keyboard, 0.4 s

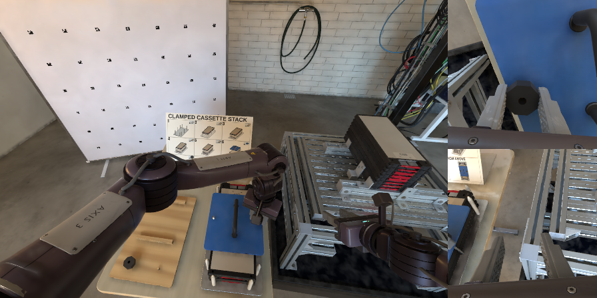R 314 505 279, -10 65 76, 99 0 13, 41. L 119 637 337, 0 100 0, -88 0 47, 34. Base. Camera 721, 0 67 74, 100 0 0

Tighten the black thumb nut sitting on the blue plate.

L> e47 x34
